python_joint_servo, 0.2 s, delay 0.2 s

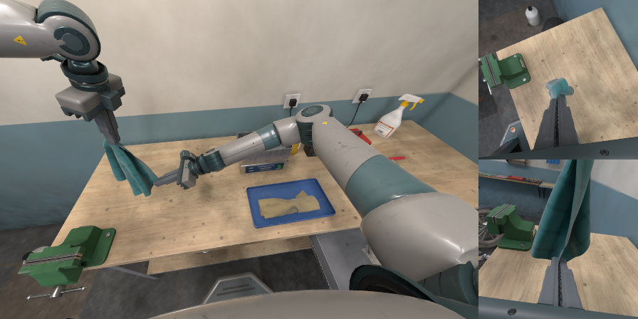R joints 81 11 -112 98 20 -4 58, 527 257 1053, 3 91 -41, 100 -3 0, 2. L joints 127 44 -114 117 -77 95 -40, 534 303 1277, 8 29 -95, 97 -26 0, 2. Torso joints 859. Base. Head -8 48. Camera 135 -9 1582, 66 -9 -75, -14 -99 0
right.servo_j([1.412, 0.187, -1.959, 1.707, 0.347, -0.067, 1.014])
right.gripper.move(0.002)
left.servo_j([2.218, 0.770, -1.995, 2.036, -1.341, 1.664, -0.694])
left.gripper.move(0.002)
torso.move(0.859)
base.move(0.000, 0.000, 0.000)
head.move(-0.140, 0.839)

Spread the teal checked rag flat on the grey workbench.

right.servo_j([1.457, 0.149, -1.972, 1.878, 0.198, -0.422, 1.306])
right.gripper.move(0.005)
left.servo_j([2.189, 0.744, -2.009, 1.963, -1.344, 1.669, -0.716])
left.gripper.move(0.003)
